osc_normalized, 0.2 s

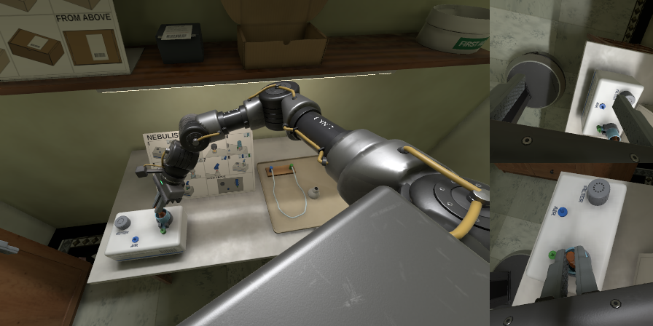R 502 54 192, -4 61 -79, 100 8 0, 10. L 418 355 322, 0 -1 -100, 91 -43 0, 110. Base. Head -31 50. Camera 116 -39 749, 55 -33 -77, -51 -86 0

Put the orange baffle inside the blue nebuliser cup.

[0.001, 0.002, -0.029, 0.000, 0.000, 0.000, 0.89, 0.000, 0.000, 0.000, 0.000, 0.000, 0.000, -1.00, 0.000, 0.000, 0.000, 0.000, 0.000]
